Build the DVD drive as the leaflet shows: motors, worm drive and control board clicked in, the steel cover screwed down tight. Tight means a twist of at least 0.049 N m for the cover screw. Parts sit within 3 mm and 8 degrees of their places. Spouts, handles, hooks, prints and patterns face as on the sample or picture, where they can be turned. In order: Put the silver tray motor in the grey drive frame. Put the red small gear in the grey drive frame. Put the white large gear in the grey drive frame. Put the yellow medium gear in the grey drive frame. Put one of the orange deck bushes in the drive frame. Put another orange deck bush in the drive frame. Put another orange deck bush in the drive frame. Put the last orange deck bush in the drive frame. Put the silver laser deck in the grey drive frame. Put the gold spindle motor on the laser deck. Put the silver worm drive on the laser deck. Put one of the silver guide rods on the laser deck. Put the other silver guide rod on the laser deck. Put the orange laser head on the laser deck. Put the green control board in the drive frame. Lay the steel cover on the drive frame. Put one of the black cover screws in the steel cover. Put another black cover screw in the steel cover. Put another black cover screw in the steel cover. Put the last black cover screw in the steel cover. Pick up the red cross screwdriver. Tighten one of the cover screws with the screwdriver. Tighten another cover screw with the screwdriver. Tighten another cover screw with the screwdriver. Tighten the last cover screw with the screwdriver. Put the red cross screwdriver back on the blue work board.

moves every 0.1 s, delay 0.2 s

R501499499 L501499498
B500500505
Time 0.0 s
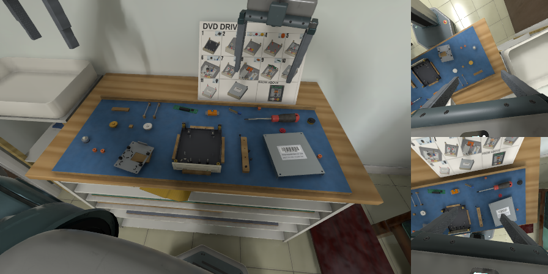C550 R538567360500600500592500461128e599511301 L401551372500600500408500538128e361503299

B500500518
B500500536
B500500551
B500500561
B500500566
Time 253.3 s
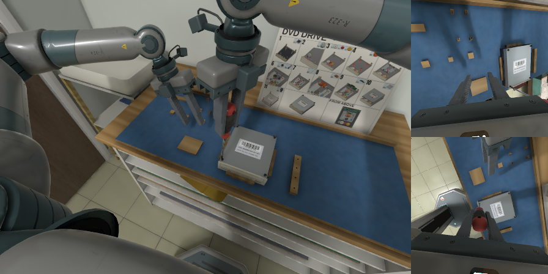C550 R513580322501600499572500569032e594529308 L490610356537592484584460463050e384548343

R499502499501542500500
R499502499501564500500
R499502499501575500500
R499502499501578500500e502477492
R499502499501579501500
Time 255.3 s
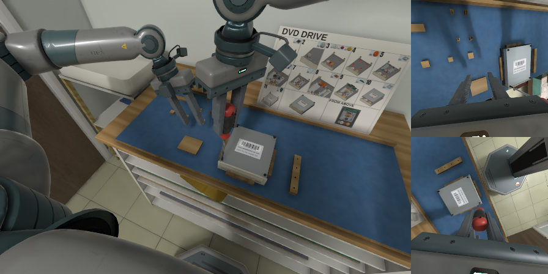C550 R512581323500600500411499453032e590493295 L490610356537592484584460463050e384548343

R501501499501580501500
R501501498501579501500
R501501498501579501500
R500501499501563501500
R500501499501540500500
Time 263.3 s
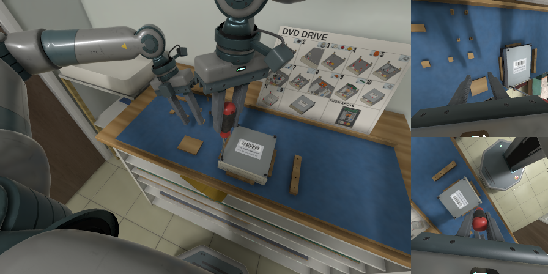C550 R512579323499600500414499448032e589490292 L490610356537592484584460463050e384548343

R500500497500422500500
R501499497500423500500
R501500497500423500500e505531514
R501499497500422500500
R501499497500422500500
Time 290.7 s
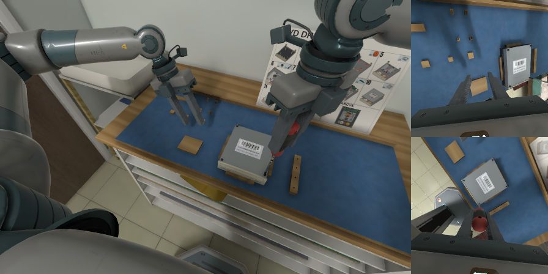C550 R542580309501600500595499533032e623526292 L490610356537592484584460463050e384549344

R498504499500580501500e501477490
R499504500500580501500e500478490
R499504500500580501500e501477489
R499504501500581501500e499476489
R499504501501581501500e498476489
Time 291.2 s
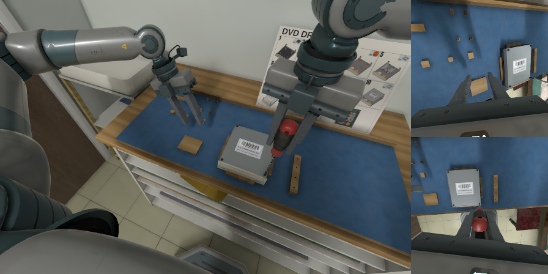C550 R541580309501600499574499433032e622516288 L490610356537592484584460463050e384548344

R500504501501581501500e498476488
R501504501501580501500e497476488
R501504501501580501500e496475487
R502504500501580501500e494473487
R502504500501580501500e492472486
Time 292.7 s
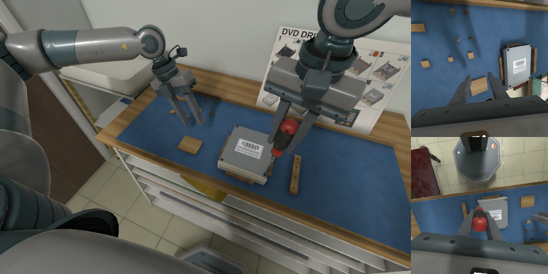C550 R542580310501600500430500571032e610481272 L490610356537592484584460463050e384549344

hold
hold
hold
R500500500501498500500
R500497500501492500500
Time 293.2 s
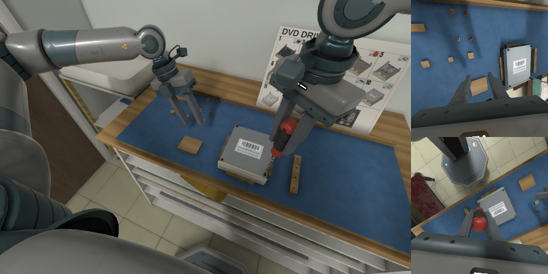C550 R542580310501600500453500588032e608477270 L490610356537592484584460463050e384549344

R500495500501472500500
R500494500501451501500
R500495499500435501500
R499497499500427500500e521534517
R499499499500424500500
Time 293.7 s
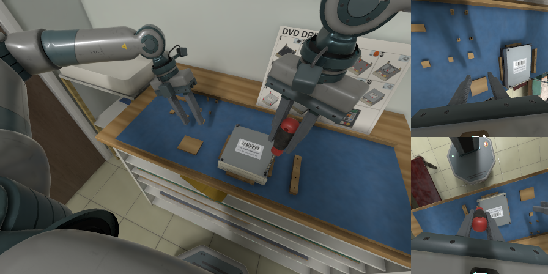C550 R542579310500600501427500568032e610480271 L490610356537592484584460463050e384548343

R498499499500423500500e515533517
R498499499500422500500
R499499498500422500500
R499500498500422500500e512533516
R499500497500422500500
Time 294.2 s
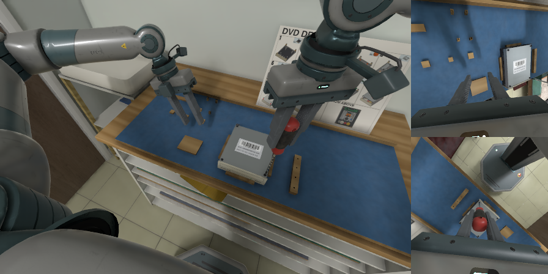C550 R541579310500600501404500472032e617492277 L490610356537592484584460463050e384548343

R499500497500422500500
R500500496500422500500e507531514
R500500497500422500500e506529513
R501499496500422500500
R501499497500422500500
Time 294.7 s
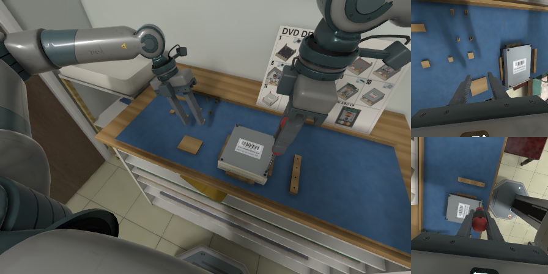C550 R541579310500600500477500403032e621505283 L490610356537592484584460463050e384548343

R502499497500422500500
R502500497499423500500e502529512
R502500497500423500500
R502499498500422500500
R502499498500422500500e499528511
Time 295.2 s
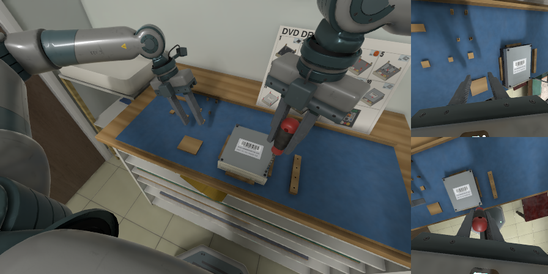C550 R541579309499600499574500432032e623517287 L490610356537592484584460463050e384548343

R502499499500422500500
R502500499500422500500e499525509
R502502499501422500500
R502504499501426500500
R502505499501446500500e498517505
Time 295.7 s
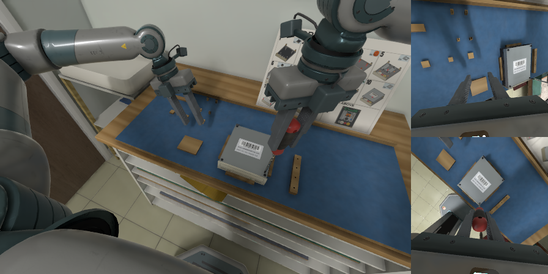C550 R542579309500600499595500531032e623527291 L490610356537592484584460463050e384548343

R501505499500472500500e501500499
R501503499500509499500e503483494
R500502498500540499500
R500502498500562499500e502475491
R499502498500573499500
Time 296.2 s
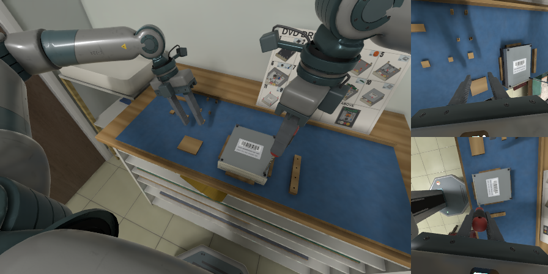C550 R542581309500600500570500571032e623531293 L490610356537592484584460463050e384549343

R499502499500578500500e501474490
R499502499500580500500
R500501498500580500500
R499499498500579500500
R500498499499576499500
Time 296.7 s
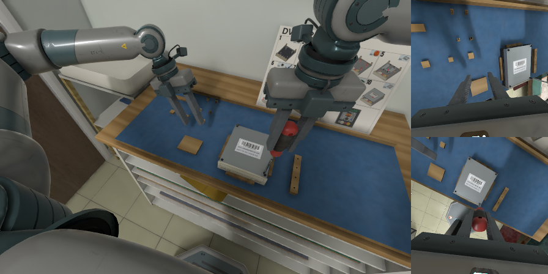C550 R541581309500600500598500481032e623521289 L490610356537592483584460463050e384548343

R499499499499573500500
R500499499499573500500
R500499499499574500500
R500499499499576500500e495476491
R500499500499578501500
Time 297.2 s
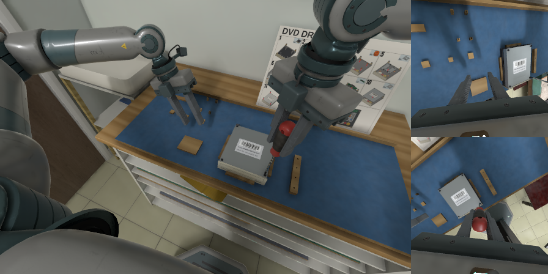C550 R541581310500600500535501406032e623512286 L490610356537592484584460463050e384548343

R500499499499579501500e493473489
R500499499499579501500
R501499499499579501500e490470487
R501499499499579501500
R501499499499579501500
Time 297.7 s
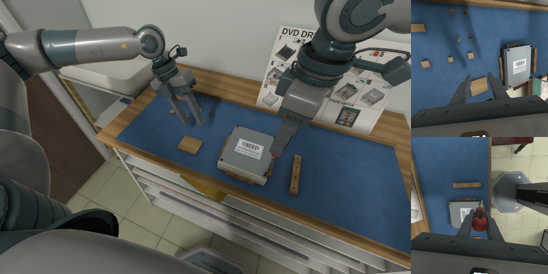C550 R541581310500600501436501423032e620502281 L490610356537592484584460463050e384548343

R501499498499579501500e486470486
R501499498500579501500
R500499498500579501500
R500499498501579501500e481468484
R500499499501578501500
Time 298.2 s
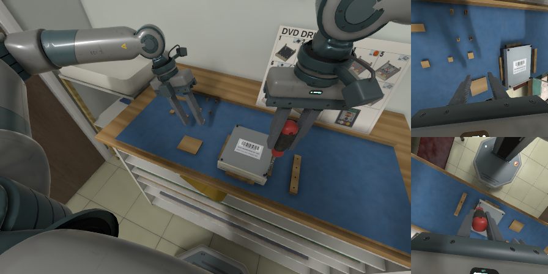C550 R542581310501600500400501509032e615489276 L490610356537592484584460463050e384548343

R500499499502564501500
R500499500502541501500
hold
hold
hold
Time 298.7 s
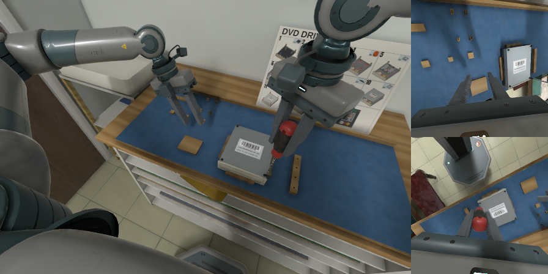C550 R542581310501600499451502587032e607478271 L490610356537592484584460463050e384548344

hold
hold
R500499501502495501500
R500498501502492501500
R500494501502492501500
R500490501
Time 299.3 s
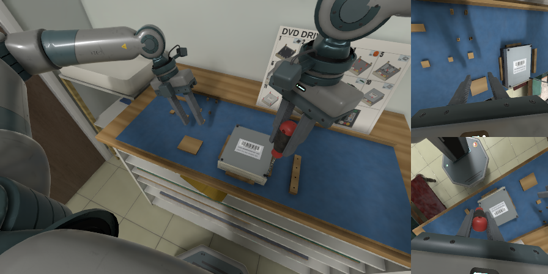C550 R542581310501600499453502588032e607477270 L490610356537592484584460463050e384548344

R499486500
R499485499502497501500
R500489498501493500500
R500494499500486500500
R500499500500475500500e507511507
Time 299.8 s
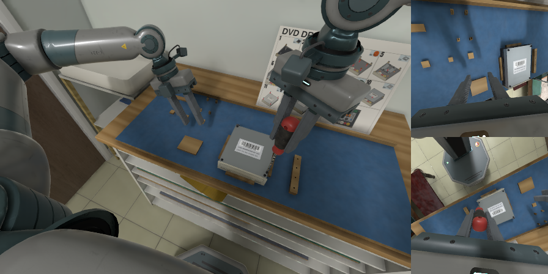C550 R542578310500600500447500585032e608477269 L490610356537592484584460463050e384548343

R500501500500466500500
R500501500500462500500
R500501499500463500500
R500501499500470500500
R500501499500479500500
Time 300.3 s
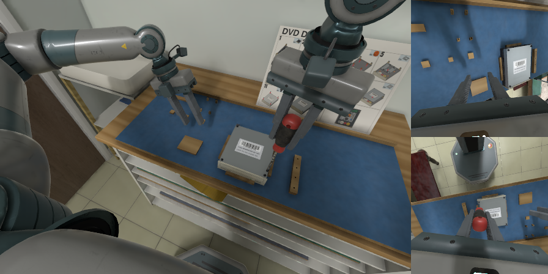C550 R542577310500600501423500564032e611481270 L490610356537592484584460463050e384548343

R500500499500488500500
hold
hold
R500499498500499500500
hold
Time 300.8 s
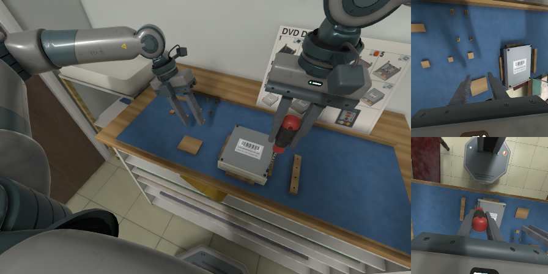C550 R542578311500600500408500539032e614485273 L490610356537592484584460463050e384548343

hold
R500499499500477500500
R499499499500453501500e511521511
R499499499500434501500
R499499499500427501500
R499499498500425500500
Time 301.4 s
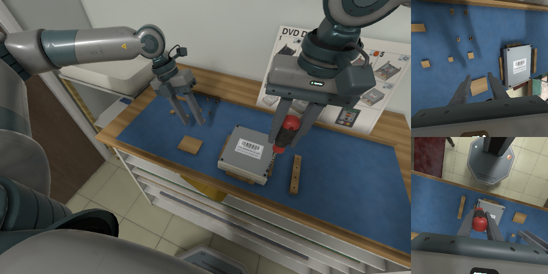C550 R542578311500600500402500520032e615487274 L490610356537592484584460463050e384548343

R499499497500424500500e511532516
R499500497500423500500
R499500497500423501500
R500500497500423501500e508532514
R500499497500423501500
